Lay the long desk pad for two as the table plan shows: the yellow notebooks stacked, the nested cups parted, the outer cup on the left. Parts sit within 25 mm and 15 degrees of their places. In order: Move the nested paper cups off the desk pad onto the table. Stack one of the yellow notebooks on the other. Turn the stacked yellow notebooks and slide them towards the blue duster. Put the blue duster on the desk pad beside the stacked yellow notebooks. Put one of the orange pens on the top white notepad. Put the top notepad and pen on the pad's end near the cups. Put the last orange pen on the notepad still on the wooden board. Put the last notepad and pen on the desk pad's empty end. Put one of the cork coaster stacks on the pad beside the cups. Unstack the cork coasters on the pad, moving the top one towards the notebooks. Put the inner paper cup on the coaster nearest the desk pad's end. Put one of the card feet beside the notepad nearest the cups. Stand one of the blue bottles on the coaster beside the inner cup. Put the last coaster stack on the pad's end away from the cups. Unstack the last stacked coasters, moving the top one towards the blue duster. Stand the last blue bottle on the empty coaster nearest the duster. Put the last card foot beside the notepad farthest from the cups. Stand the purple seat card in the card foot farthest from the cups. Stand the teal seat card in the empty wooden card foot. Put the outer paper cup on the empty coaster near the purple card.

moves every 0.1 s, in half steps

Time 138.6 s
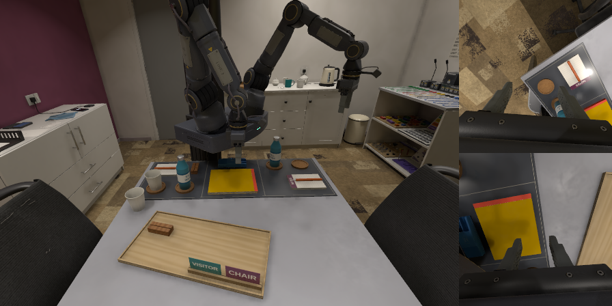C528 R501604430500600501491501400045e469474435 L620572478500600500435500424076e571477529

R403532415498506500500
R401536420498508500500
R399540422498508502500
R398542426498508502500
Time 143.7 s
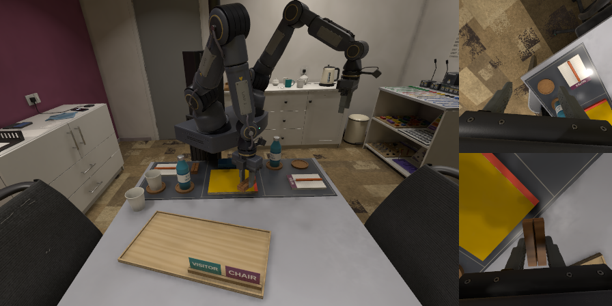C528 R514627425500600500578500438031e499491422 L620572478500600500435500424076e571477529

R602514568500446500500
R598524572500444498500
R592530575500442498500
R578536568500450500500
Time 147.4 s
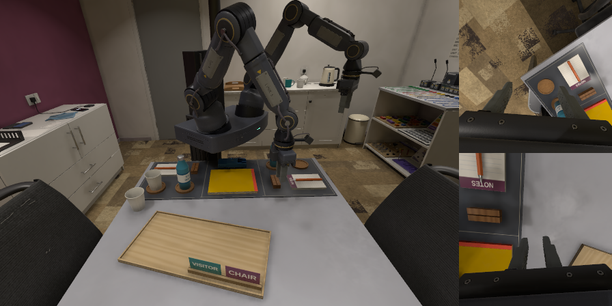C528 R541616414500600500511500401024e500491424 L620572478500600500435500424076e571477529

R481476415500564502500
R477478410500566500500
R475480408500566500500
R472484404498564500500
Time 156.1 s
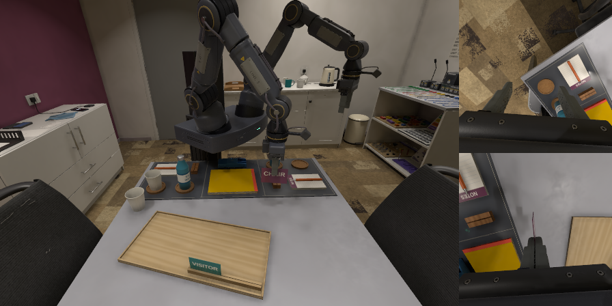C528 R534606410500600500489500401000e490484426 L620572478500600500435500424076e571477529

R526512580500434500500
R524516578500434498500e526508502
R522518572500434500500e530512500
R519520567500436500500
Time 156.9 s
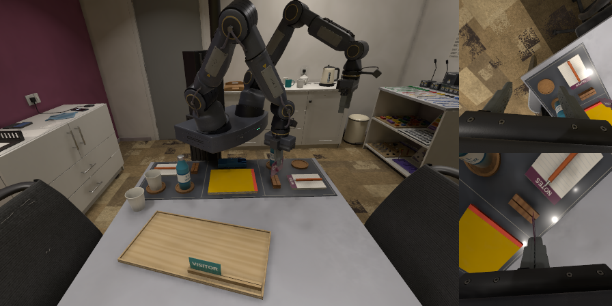C528 R543615439500600500578500438000e505489428 L620572478500600500435500424076e571477529

R508536546502434498500
R505536540500436498500
R503538532500440500500
R502538524500448500500
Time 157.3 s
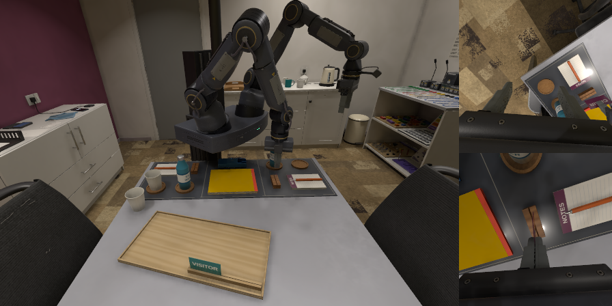C528 R545624448500600500598500481000e514496429 L620572478500600500435500424076e571477529

R499536514500466500500
R499530508500482500500
R498518504500492500500
hold
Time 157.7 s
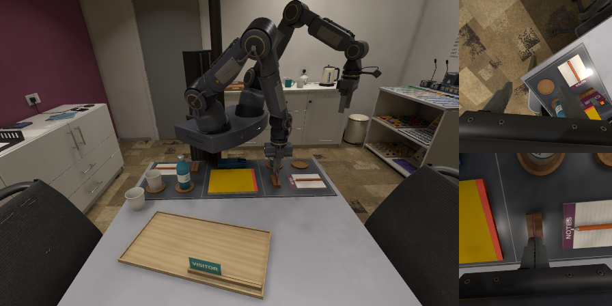C528 R545630450500600500600500499000e519501429 L620572478500600500435500424076e571477529

hold
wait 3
R496500498
hold
hold
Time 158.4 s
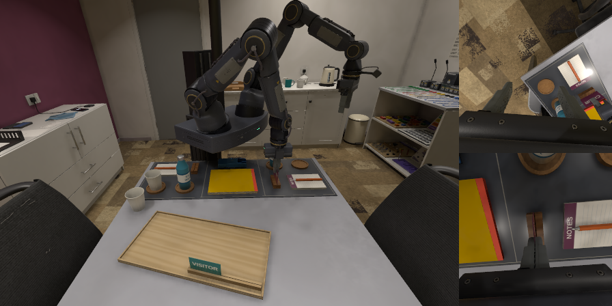C528 R545630450500600500600500499000e519501429 L620572478500600500435500424076e571477529

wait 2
R500502500
R500504500
R498506500
R498508502
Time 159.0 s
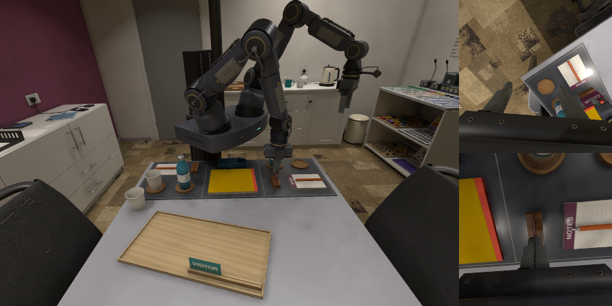C528 R545631450500600500600500499000e520501429 L620572478500600500435500424076e571477529

R498510502
R498512500
R498510500
R498508502
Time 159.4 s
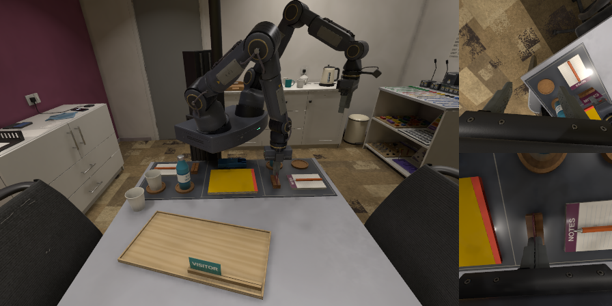C528 R545634450500600500600500499000e522503430 L620572478500600500435500424076e571477529

hold
hold
hold
R498500500500498500524
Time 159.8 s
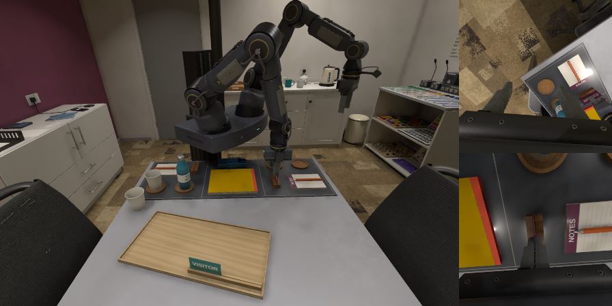C528 R545634450500600500600500499000e522503430 L620572478500600500435500424076e571477529

hold
hold
hold
hold
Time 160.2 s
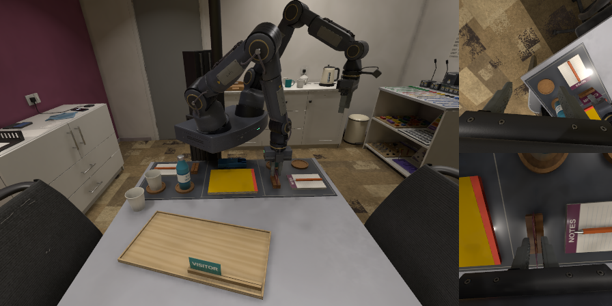C528 R545634450500600500600500500024e522503430 L620572478500600500435500424076e571477529

hold
R498488500
R498468500
R496452498500504498500
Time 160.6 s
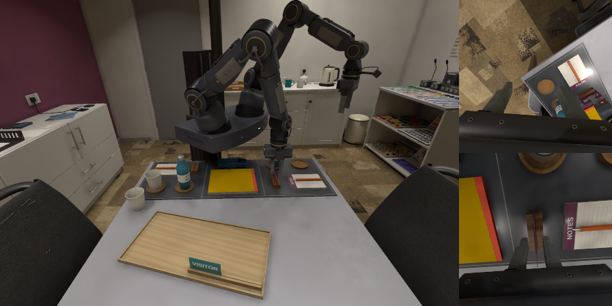C528 R545630449500600500600500500024e520501429 L620572478500600500435500424076e571477529

R491446493500510498500
R482446475498520500500
R464446449498534502500
R450448426500544500500
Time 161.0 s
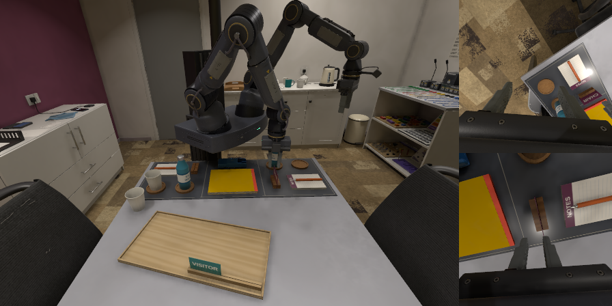C528 R540618441500600499598500480024e507492427 L620572478500600500435500424076e571477529

R438456407500552500500
R436468399500554500500
R433480393500552500500
R429490389500552500500
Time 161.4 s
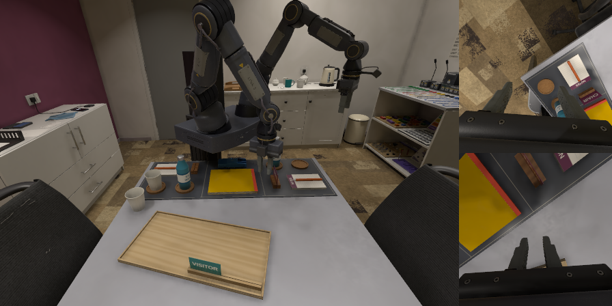C528 R525612419500600499583500444024e487487421 L620572478500600500435500424076e571477529

R429500393500552500500
R431506395500550500500
R432512397498550500500
R429516395498550500500
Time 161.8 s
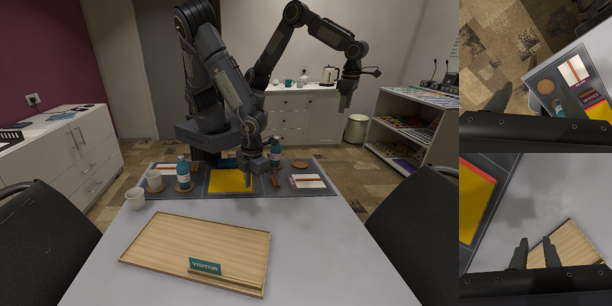C528 R511614396500600499555500417024e475488416 L620572478500600500435500424076e571477529

R429518393500550500500
R429518395500550500500
R432520397500550500500
R430522397500550500500
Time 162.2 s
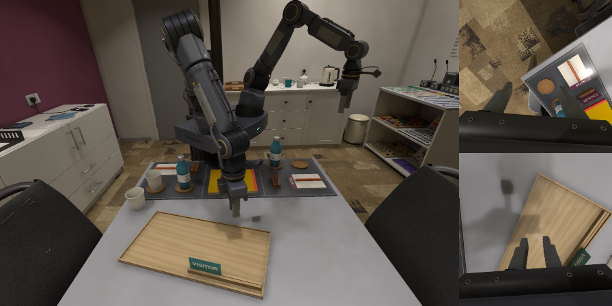C528 R495619372500600500520500402024e467495410 L620572478500600500435500424076e571477529

R429524395498550500500
R432524399498548500500
R434522403498546500500
R445518418498538500500
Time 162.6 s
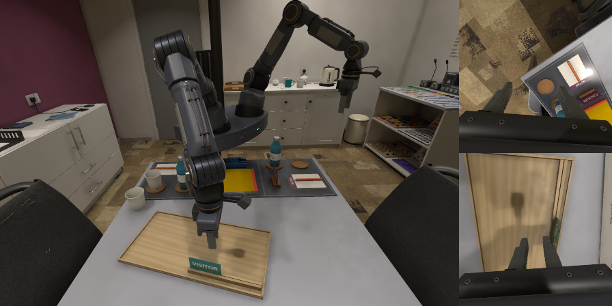C528 R481624350500600500485500401024e462507402 L620572478500600500435500424076e571477529

R459514437498530500500
R475508462498520500500
R489502485
R496498498
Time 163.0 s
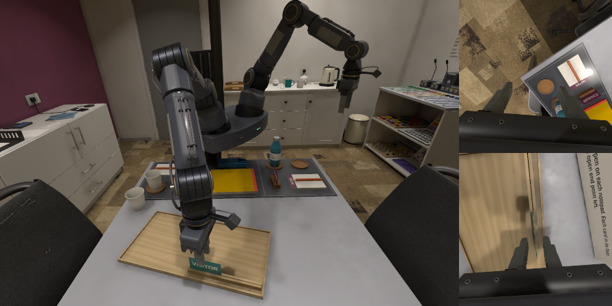C528 R476626343500600500473500404024e461514399 L620572478500600500435500424076e571477529

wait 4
R502496504
hold
hold
hold
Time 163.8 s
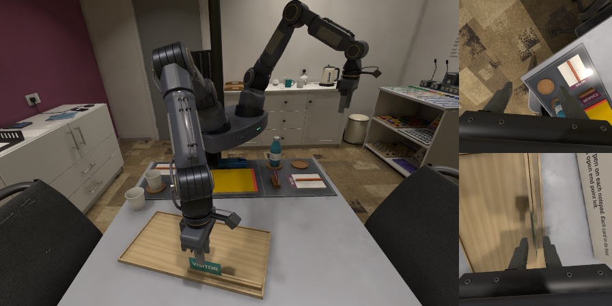C528 R476626343500600499473499404024e461513399 L620572478500600500435500424076e571477529

R500514502
R500530502
R500532502
R500528502
